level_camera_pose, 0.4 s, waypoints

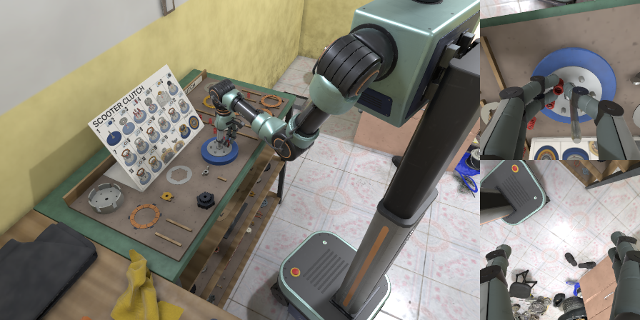R 445 782 1120, 0 100 0, -23 0 97, 126, tips 0 -75 146, 12 74 147, -12 74 147. L -59 867 962, 3 100 5, -60 6 -80, 5, tips 0 12 146, 12 -9 147, -12 -10 147. Base. Camera 940, -1 71 70, 100 1 0
R611696530500600500477500597126t500500500i500500500m500500500 L485717491503600505440506420005t500500500i500500500m500500500 B500500500

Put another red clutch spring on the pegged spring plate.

R611696530500600501476499597126 L485719491504600505441506420001t500499500i500501500m500501500
